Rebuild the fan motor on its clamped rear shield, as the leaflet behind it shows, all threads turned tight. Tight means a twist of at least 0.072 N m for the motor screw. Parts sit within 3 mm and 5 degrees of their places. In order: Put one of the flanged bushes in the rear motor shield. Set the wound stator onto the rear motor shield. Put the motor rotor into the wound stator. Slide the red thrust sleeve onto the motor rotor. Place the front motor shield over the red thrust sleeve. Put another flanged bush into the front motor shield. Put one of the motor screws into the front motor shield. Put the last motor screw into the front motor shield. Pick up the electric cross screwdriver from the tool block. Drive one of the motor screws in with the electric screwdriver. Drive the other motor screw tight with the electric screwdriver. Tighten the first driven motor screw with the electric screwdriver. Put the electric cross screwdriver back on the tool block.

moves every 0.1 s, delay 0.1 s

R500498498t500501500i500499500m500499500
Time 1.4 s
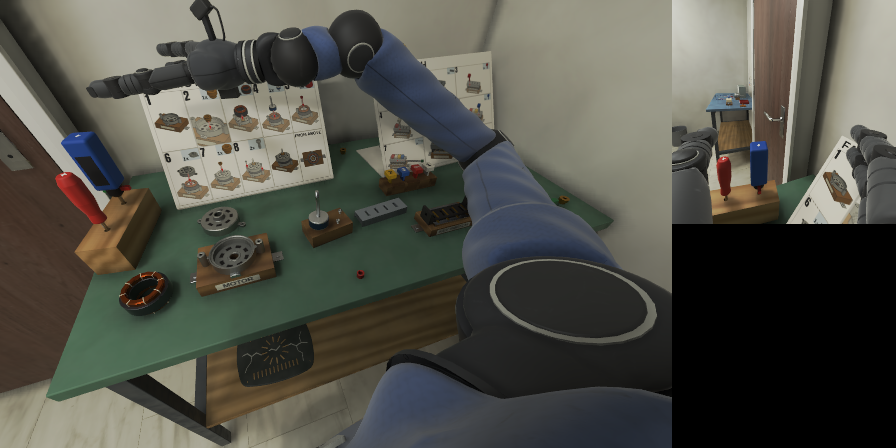C543 R421530379401509510510500600152t500408677i515590678m485590678e593580398

R500497498t500509500i500491500m500491500
R499494498t500512500i500488500m500488500
R499494498t500511499i500489499m500489499
Rt500508499i500490499m500490499
R500498499t500506500i500489500m500489500
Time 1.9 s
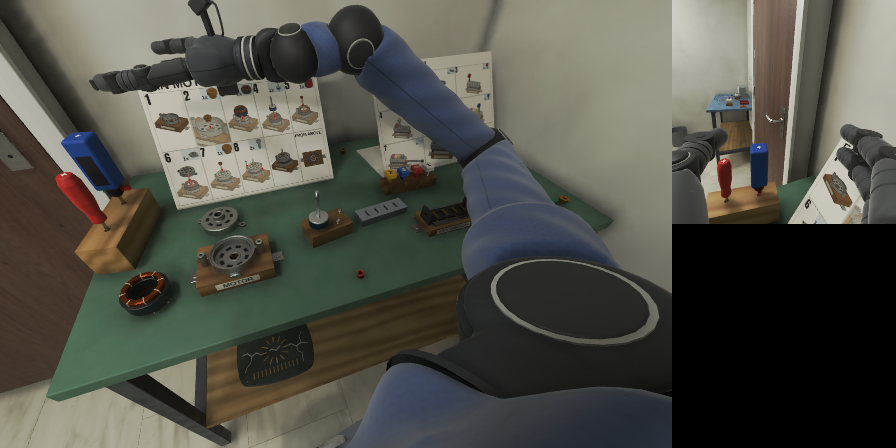C543 R421529378401509510510500600129t500423676i515575678m485575678e592579398

Rt500506500i500488500m500488500
Rt500506500i500488500m500488500
Rt500507500i500488500m500488500
Rt500508500i500488500m500488500
R499498497t500509500i500488500m500488500
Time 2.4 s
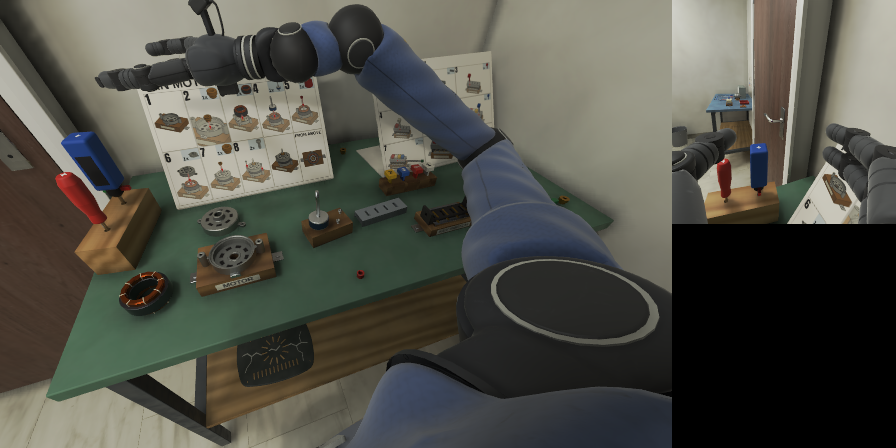C543 R421529379401509510510500600100t500433677i515556678m485556678e592579398

R499497496t500509500i500488500m500488500
Rt500509500i500488500m500488500
Rt500510500i500488500m500488500
Rt500510500i500488500m500488500
R500499499t500511500i500488500m500488500
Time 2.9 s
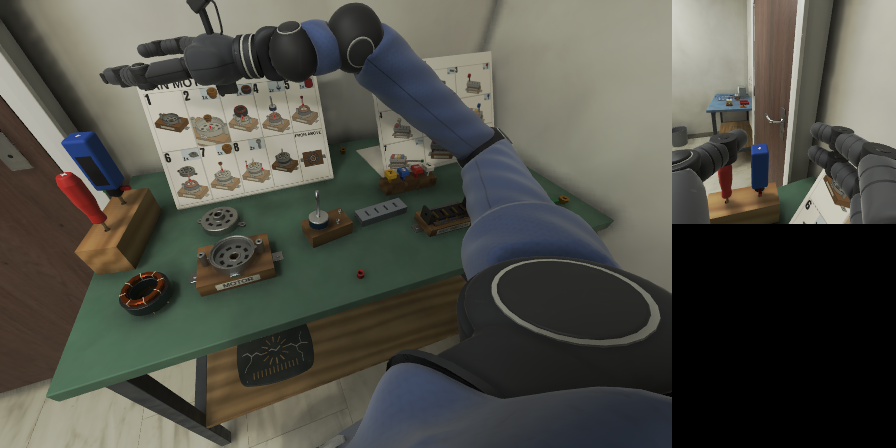C543 R421528378401509510510500600067t500448677i515538678m485538678e592579398

Rt500512500i500489500m500489500
Rt500512500i500495500m500495500
R500498498t500512500i500496500m500496500
R500494498t500512500e505497498
R500487498t500504499i500495499m500495499e505490498
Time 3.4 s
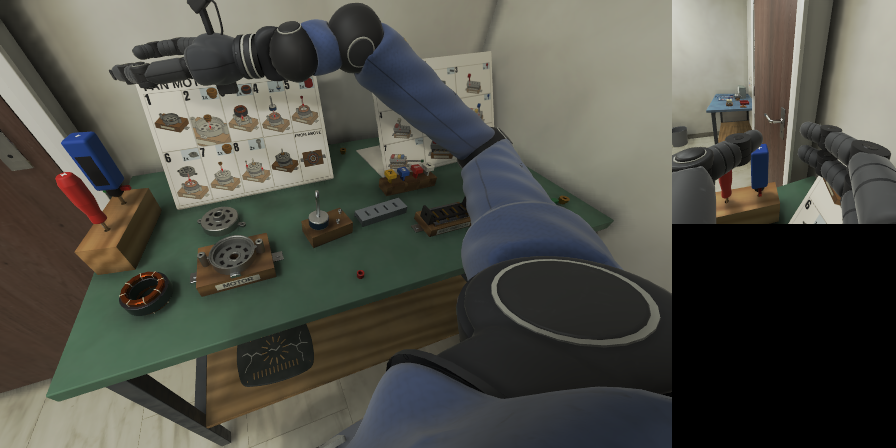C543 R421528378401509510510500600038t500467677i515527678m485527678e592578398

R499480498t500501500i500499500m500499500e504483498
R499475498t500505499i500497499m500497499e503479499
R500473498t500515496i500491497m500491497e502479499
R500475498t500502500i500501500m500501500e503479499
R500478499t500498501e504481498
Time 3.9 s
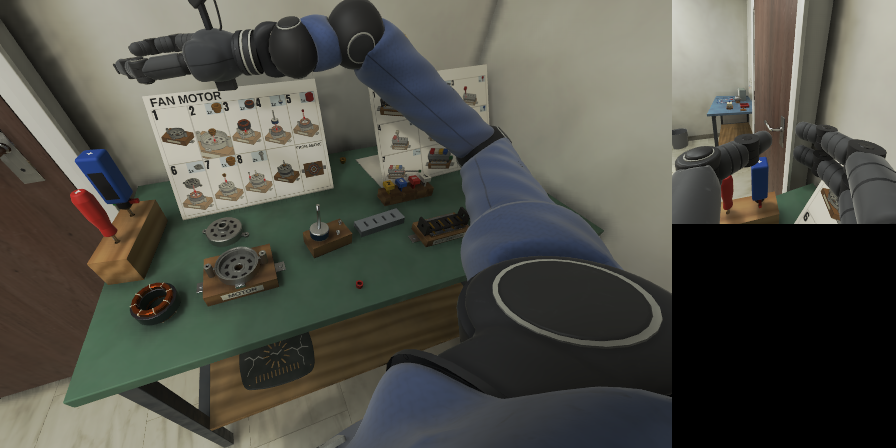C543 R421526378401509510510500600021t500477674i515521676m485521676e591578399

R500480499t500495502e505484498
R500481498e505485498
R499482498e505485498
R499481498e505484498
R500480498e504483497
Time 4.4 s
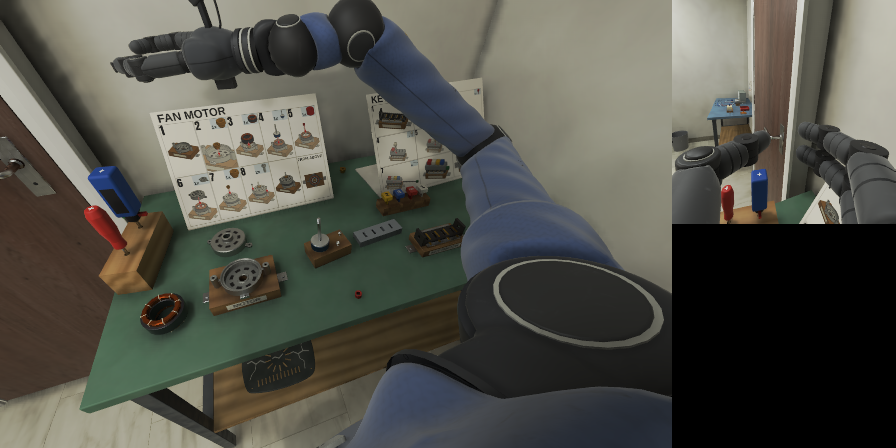C543 R420526378401509510510500600031t500472676i515526678m485526678e591577399

R500478498e505482497
R500477498e505480498
R500480498e505482498
R500485498e506487497
R499491499e507492496
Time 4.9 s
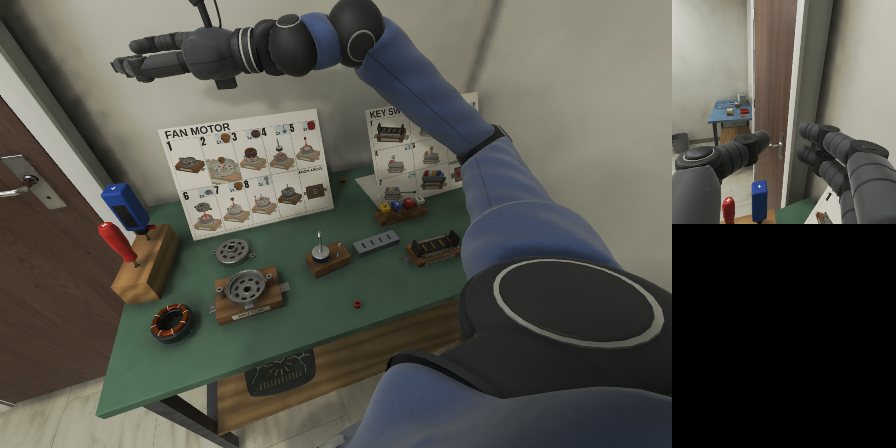C543 R421527378401509510510500600031t500472676i515526678m485526678e591577399

hold
hold
R500499498
hold
hold
B495501499
